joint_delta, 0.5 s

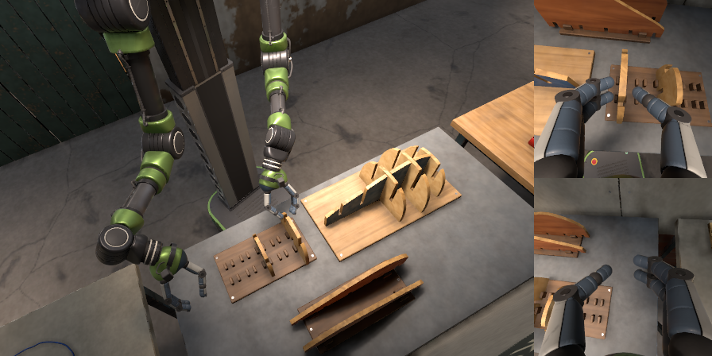R joints 47 10 94 58 -99 43, 545 -491 254, 70 -6 -71, -9 -100 0, 29, tips 0 -24 146, 12 22 147, -12 22 147. L joints -40 -2 93 33 -41 82, 495 -128 164, 68 -19 -71, -27 -96 0, 25, tips 0 22 145, 12 -20 147, -12 -20 147. Torso joints 831. Base. Camera 857 -405 1044, -47 30 -83, 66 75 -11

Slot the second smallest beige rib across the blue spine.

R500500501500500500501t500500500i500500500m500500500 L509527401567556415482t500491500i500511500m500510500 B500500500
